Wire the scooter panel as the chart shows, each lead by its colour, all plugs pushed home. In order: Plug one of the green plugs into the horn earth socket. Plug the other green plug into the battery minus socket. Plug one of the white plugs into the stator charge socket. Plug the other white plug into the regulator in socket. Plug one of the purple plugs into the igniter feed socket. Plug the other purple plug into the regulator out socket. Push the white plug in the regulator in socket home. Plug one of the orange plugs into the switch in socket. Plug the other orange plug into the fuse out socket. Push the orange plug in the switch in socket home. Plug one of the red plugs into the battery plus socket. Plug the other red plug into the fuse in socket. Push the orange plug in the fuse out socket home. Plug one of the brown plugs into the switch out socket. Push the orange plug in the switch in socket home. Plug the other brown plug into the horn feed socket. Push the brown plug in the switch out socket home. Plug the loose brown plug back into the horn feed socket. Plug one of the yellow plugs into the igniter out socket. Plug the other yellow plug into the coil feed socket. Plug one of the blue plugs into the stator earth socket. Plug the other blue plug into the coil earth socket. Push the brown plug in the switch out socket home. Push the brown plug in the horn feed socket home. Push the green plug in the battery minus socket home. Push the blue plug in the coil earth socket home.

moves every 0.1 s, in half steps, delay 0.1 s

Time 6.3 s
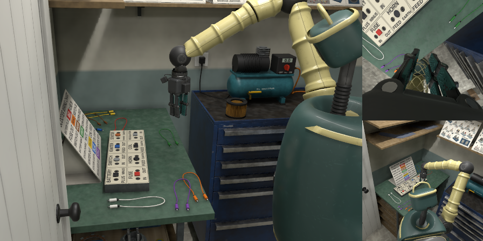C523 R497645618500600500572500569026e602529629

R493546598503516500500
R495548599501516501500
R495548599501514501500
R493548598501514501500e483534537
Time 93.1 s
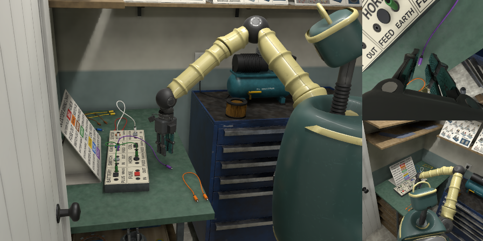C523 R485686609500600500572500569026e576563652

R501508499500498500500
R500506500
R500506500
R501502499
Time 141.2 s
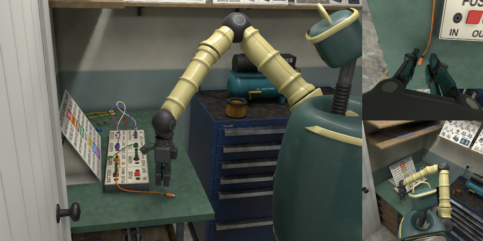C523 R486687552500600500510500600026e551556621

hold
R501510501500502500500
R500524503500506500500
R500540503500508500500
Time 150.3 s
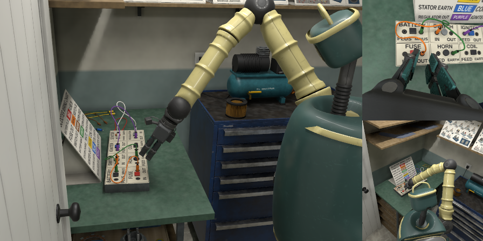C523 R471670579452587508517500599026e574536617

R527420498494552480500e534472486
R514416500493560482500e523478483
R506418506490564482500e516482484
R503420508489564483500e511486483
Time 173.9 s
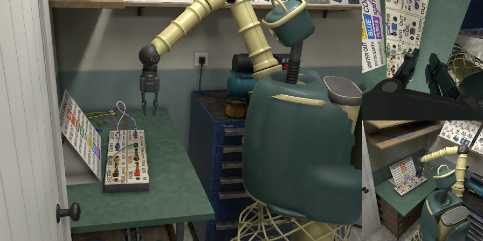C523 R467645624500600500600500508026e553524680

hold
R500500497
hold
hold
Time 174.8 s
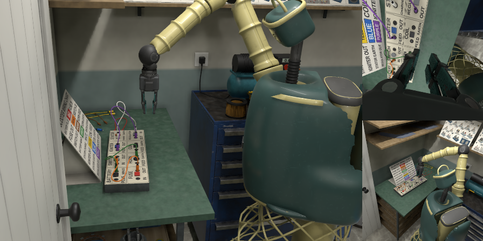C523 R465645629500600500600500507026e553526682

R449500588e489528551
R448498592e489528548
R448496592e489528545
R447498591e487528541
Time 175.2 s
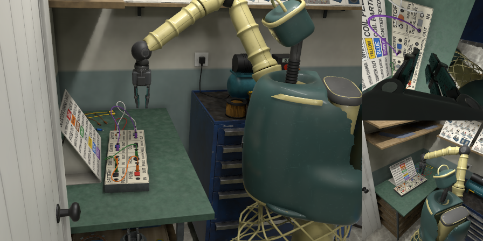C523 R454645648500600500600500507026e550532694

R445498592e486530537
R447498594e485530535
R448496592e485530533
R448500592e480532531
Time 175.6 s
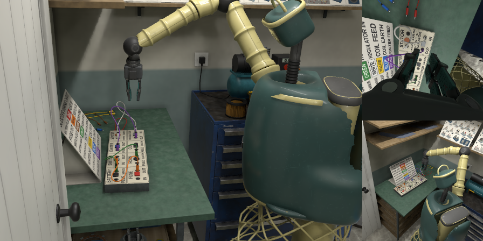C523 R442644668501600500600499507026e546539702

R447506591e476536530
R448518589
R454544578
R463568562
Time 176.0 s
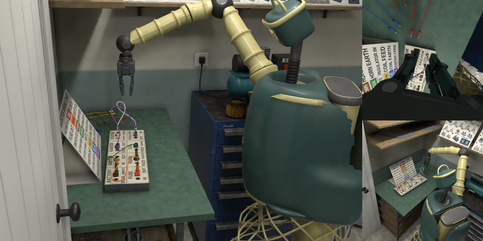C523 R431647688501600500600499507026e540547708

R475588543e465548521
R483598526e466546520
R490606516e465544513
R493604510e463542509
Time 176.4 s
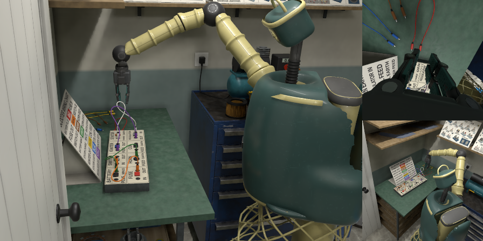C523 R426666697501600500600499507026e532558712

R496596507
R496580507
R497552506
R499526501
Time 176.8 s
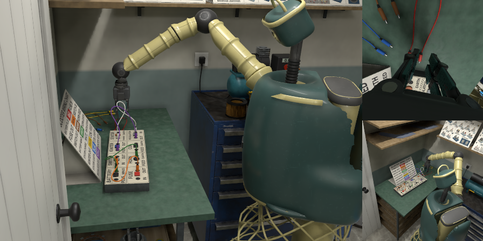C523 R425685699501600500600499507026e525565712

R499512499
R500508497
R500504500
R500502500
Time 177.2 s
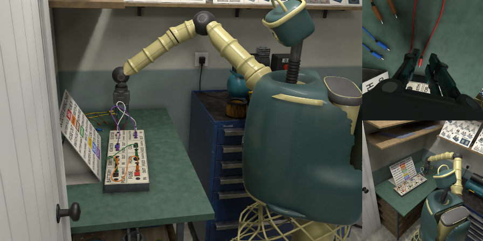C523 R424688699500600500600500507026e524566712

hold
hold
hold
R500510500499496501500
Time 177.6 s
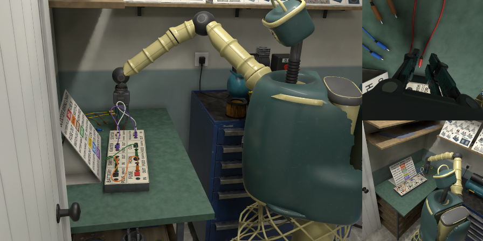C523 R424689699500600500600500507026e524566712

R500522500499494501500e497518511
R500534500500492500500e490524510
R499542499500490500500e486524506
R499542499e484522504
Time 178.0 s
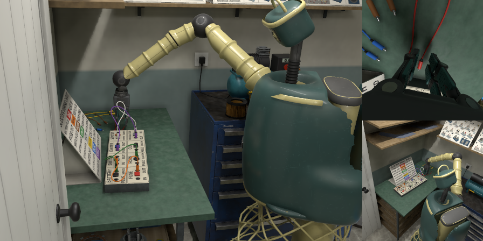C523 R424695699500600500599500513026e523570714

R500534500e487518501
R501522499e492512500
R501514499
hold
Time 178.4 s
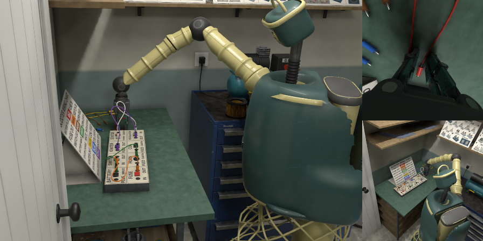C523 R424701699500600500599500514026e521573714

hold
R500500500500500500482
hold
hold
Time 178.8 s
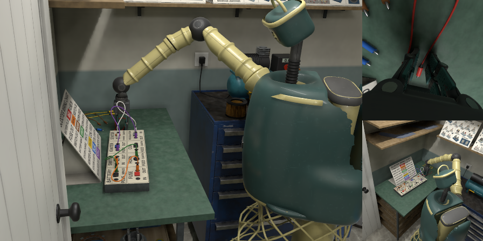C523 R424701699500600500599500514012e521573714

hold
R500498497
R500486497
R501468499500500500496
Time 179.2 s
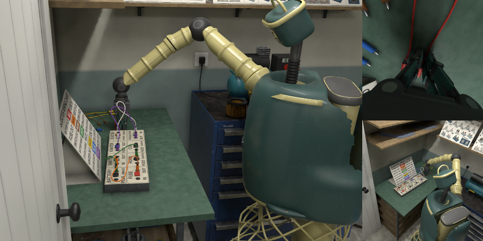C523 R424700699500600500599500514011e521573714

R500446500500500500504
R500432500e524472501
R501444499e520478503
R501464499e511486500
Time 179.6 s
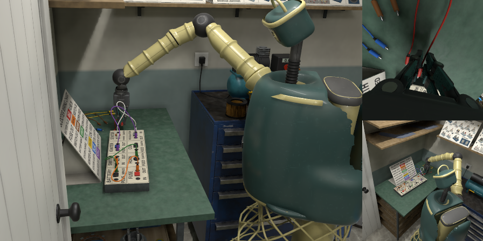C523 R424688699500600500599500514011e525567714

R499484499
hold
hold
hold
hold
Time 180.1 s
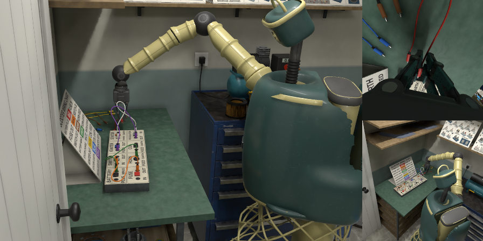C523 R424686699500600500599500514011e526566714

Re504508513
Re509524531
Re514536545
Re514544548
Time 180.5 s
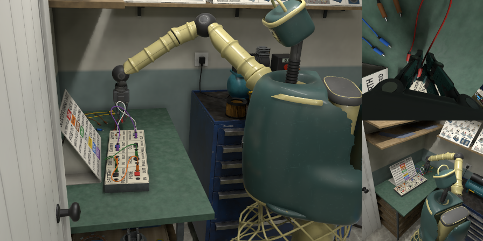C523 R424686699500600500599500514011e527571719

Re516546547
Re514548545
Re511548542
R500494500e511540534
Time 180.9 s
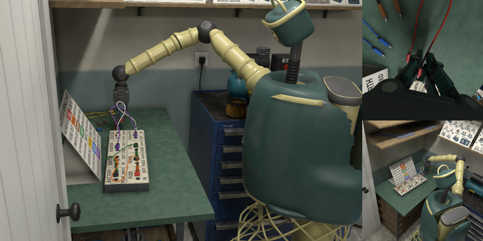C523 R424686699500600500599500514011e530581729

R500482500e510516518
R503460500503500500500e514492506
R510432504506500500500e523470500
R520414511507500501500e535458501
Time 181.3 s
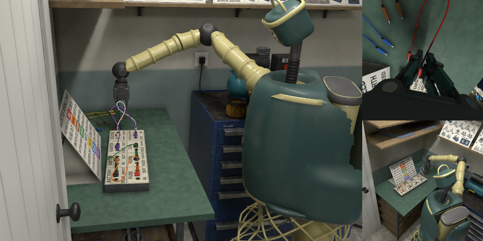C523 R425678700500600501599500514011e534580731

R533406524507502501500e550452507
R545412537508502500500e559458514
R554418545508502500500e568464520
R560424545508502500500e571468522
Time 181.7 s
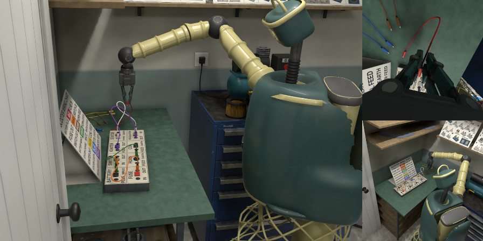C523 R434659707498600507599501513011e547571735

R568428542510504499500e575472524
R575434535510504499500
R588446522510502499500
R598458507510502499500e588484525
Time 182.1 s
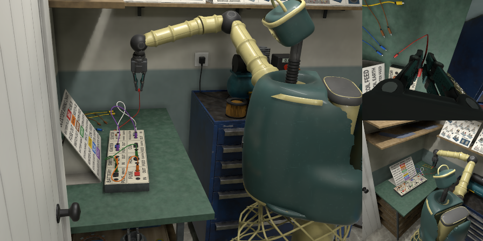C523 R450646715497599514599501511011e565565740

R602474488510502499500e584492524
R605488477507502499500e579496520
R603496470507504499500e575500518
R602498463508504497500e568500514
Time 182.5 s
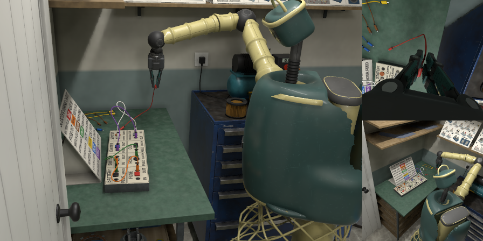C523 R472642711497598520600501509011e583565745

R597500453508502497500e554506514
R589504439508502497500e538506510
R572506422507504499500e513486493
R553510409507504499500e487464473
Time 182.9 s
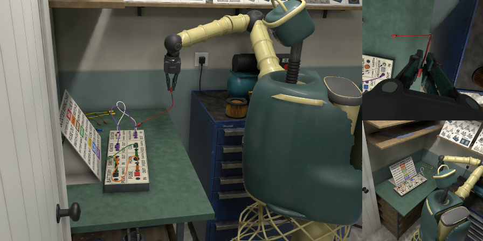C523 R491643699497596526600501507011e592565747

R534512398508502497500e462446456
R522512392507502499500e443438441
R515514391507502499500e435434432
R512514391506502500500e429436427
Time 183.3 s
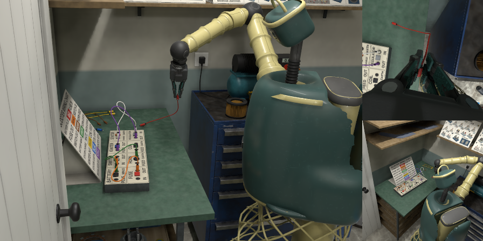C523 R496645677498594533600500506011e581551734

R512514391506502500500e428440420
R512514391506502500500e426444413
R514516392507502499500e426450407
R512514391507504499500e425454400
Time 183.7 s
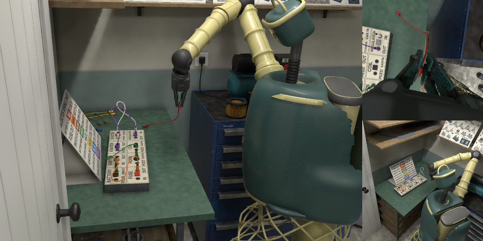C523 R499648654498592539600500504011e566539715

R511514392506504500500e428458394
R508516392506502500500e429464390
R507518391507502499500e427472386
R504520391507502499500e430480383
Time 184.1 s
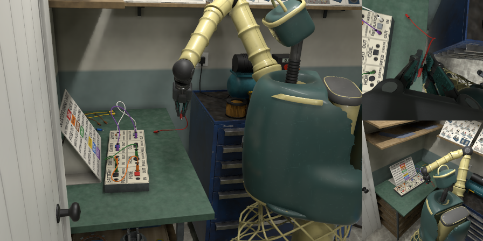C523 R501651632499589545600500502011e550530691

R501524391506502500500e433488380
R498526391506502500500e435494379
R495526391506502500500e439502377
R494526395507502499500e444508380
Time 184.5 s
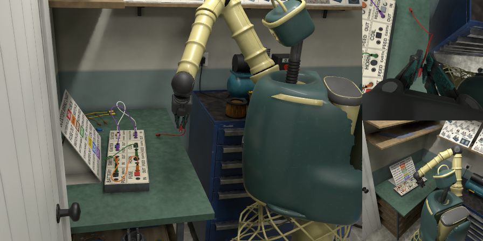C523 R500656609499587550600500501011e537529665

R494526395508504500500e447514380
R493528394507502501500e452520381
R490528394506502500500e457526381
R483526398507502499500e470524380
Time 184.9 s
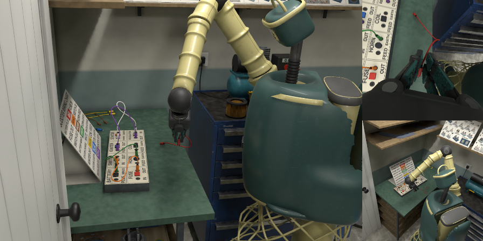C523 R499661587501583555600500499011e527532639

R462526408507502499500e490520369
R439524422507502501500e487528385
R415516447507502501500e470540425
R401512472507502501500e448552468
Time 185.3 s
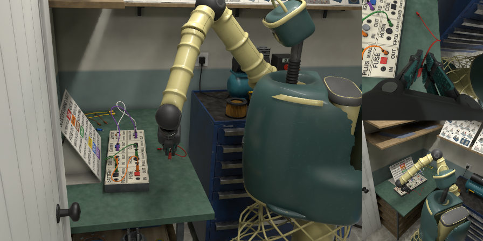C523 R486666570502579561600500497011e522539616

R392510489508502500500e443556483
R391508496508500500500e445558490
R394508496508500500500e438566503
R393512498508500503500e442568496
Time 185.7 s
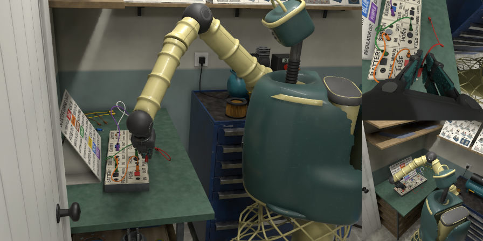C523 R464667568504576565600499495011e509552614

R393524500508500503500e453566479
R405536499508500500500e460566466
R429550497508500500500e465564465
R452556500506500503500e472556472
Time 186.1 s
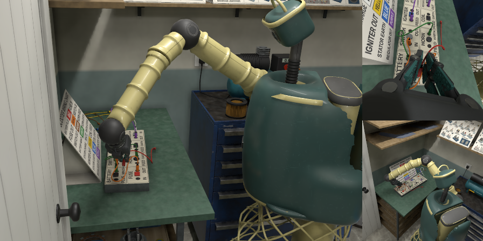C523 R444674567505572570600499493011e500567608

R476542501
R490522501
R497512500
R499508501500500500500
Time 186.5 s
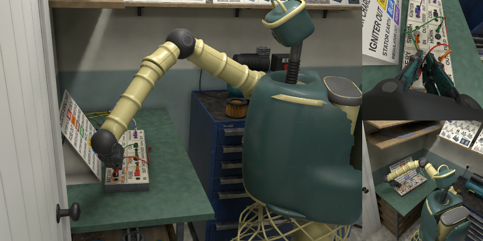C523 R440681567504571570600500493011e498572606

R499506501
hold
R500500500
hold
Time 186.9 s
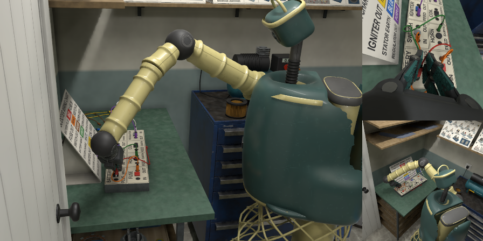C523 R440682568504571570600500493011e497572606

hold
hold
hold
hold
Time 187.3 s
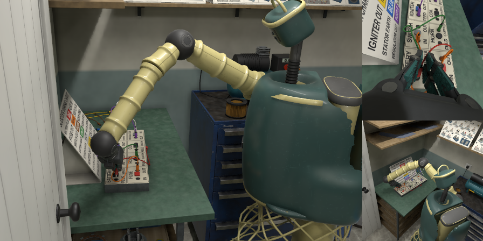C523 R440682568504571570600500493011e497572606

R501500501
hold
hold
hold
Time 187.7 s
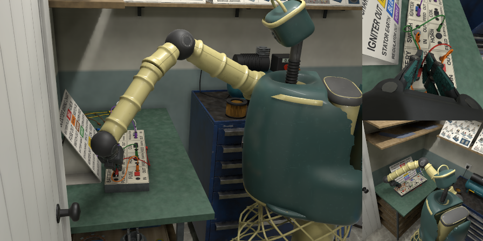C523 R440682568504571570600500493011e497572606

hold
hold
hold
hold
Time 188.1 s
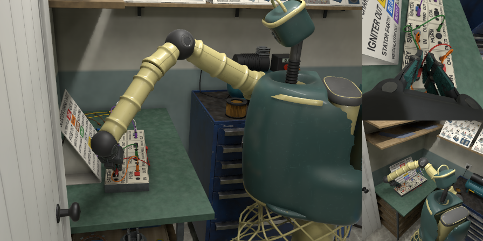C523 R440682568505571570600500493011e497572606

hold
hold
hold
hold
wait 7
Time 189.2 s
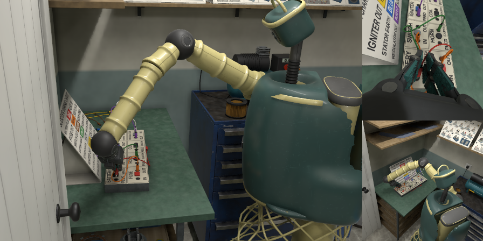C523 R440682568505571570600500493011e497572606

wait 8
R500484500
R503466500e507482507
R514440503500502500500e517464517
R528422508e528446523
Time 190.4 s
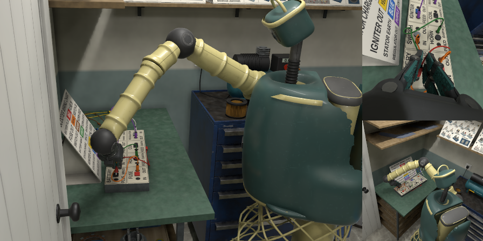C523 R441677568504571570600500493011e499568608

R548414514501506499500e538434527
R567420518501508499500e544430532
R576428522501508499500e547432535
R581432524501510499500e550434538
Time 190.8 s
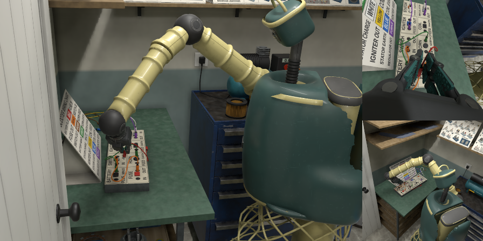C523 R452660571506571570599501490011e509553614

R584434524501510499500e550436538
R584434524500508497500e551438539
R584432527500508497500e555440541
R582434531501510499500e558444544
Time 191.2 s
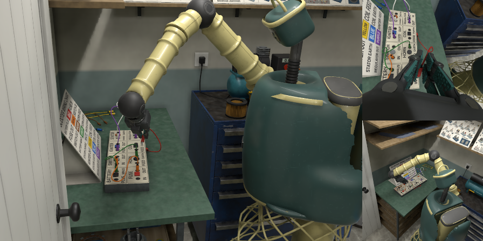C523 R470645576510571570599501485011e520539623

R581434532501510499500e560446545
R579432531501510499500e561448546
R579432534500510497500e565450548
R578434535500508497500e571452542
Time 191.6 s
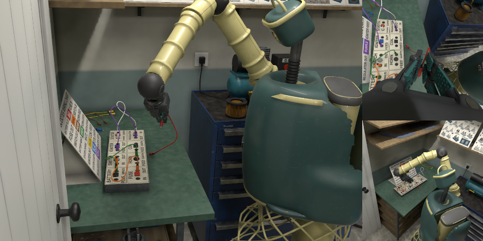C523 R487631583514571569598501479011e534527633

R572440527501508499500e588448514
R557456511501510499500e579458488
R510498479501510499500e524490459
R459542456501508499500e471520427
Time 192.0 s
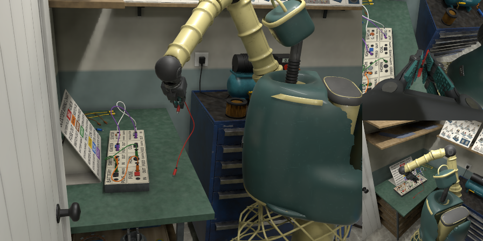C523 R501620587518571568596501473011e547520632

R429566447501508499500e442540417
R429568444500508500500e433548428
R436564448499506501500e429554444
R438562452499506501500e412568475
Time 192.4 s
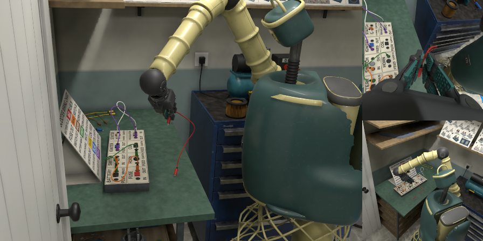C523 R487633576524570567594500467011e533530616

R433564456499506501500e401578495
R431564462499506501500e411578490
R432562472499506501500e419578490
R432564480499506501500e432576486
